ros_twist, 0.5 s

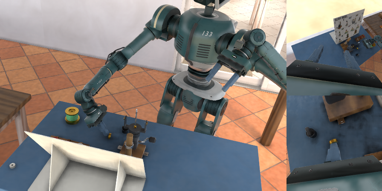R 535 -148 27, -19 52 -83, 94 34 -1, 0. L 398 267 435, 69 -18 -70, -25 -97 -1, 68. Base. Camera 1300 605 970, -67 -49 -56, -63 77 9

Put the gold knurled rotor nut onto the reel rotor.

right_twist: {linear: {x: -0.008, y: 0.013, z: 0.000}, angular: {x: 0.00, y: 0.00, z: 0.02}}
right_gripper: {position: 0.000}
left_twist: {linear: {x: 0.000, y: 0.000, z: 0.000}, angular: {x: 0.00, y: 0.00, z: 0.00}}
left_gripper: {position: 0.068}
cmd_vel: {linear: {x: 0.000, y: 0.000}, angular: {z: 0.000}}
